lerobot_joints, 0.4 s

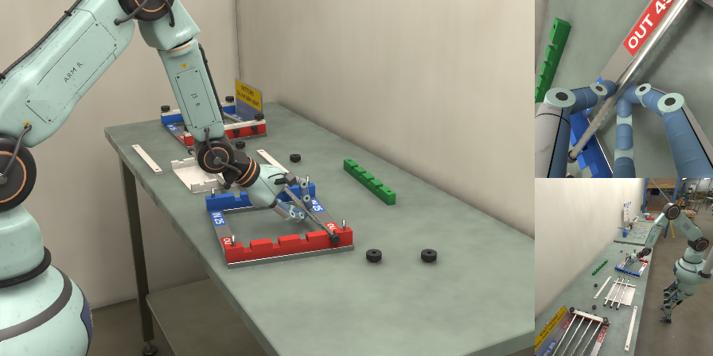R joints -16 40 119 28 -33 168, 586 106 36, 74 -4 -67, -67 4 -74, 5, tips 0 -18 146, 5 4 145, -5 4 146. Torso joints 317. Base. Camera 4 -1045 623, 37 85 -37, 91 -42 -4
{"j1.pos": -15.8, "j2.pos": 40.4, "j3.pos": 118.7, "j4.pos": 28.3, "j5.pos": -32.9, "j6.pos": 167.8, "grip.pos": 4, "thumb_x.pos": 0.0, "thumb_y.pos": -18.4, "thumb_z.pos": 146.2, "index_x.pos": 5.4, "index_y.pos": 4.1, "index_z.pos": 145.2, "middle_x.pos": -5.4, "middle_y.pos": 3.8, "middle_z.pos": 145.9, "t1.pos": 317.2, "forward.pos": 0.0, "left.pos": 0.0, "turn_left.pos": 0.0}

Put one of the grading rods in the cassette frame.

{"j1.pos": -15.9, "j2.pos": 40.8, "j3.pos": 118.8, "j4.pos": 28.0, "j5.pos": -33.3, "j6.pos": 168.1, "grip.pos": 3, "thumb_x.pos": 0.0, "thumb_y.pos": -1.7, "thumb_z.pos": 137.9, "index_x.pos": -12.7, "index_y.pos": -7.5, "index_z.pos": 131.3, "middle_x.pos": 13.0, "middle_y.pos": -7.1, "middle_z.pos": 131.5, "t1.pos": 317.3, "forward.pos": 0.2, "left.pos": 0.2, "turn_left.pos": 0.0}
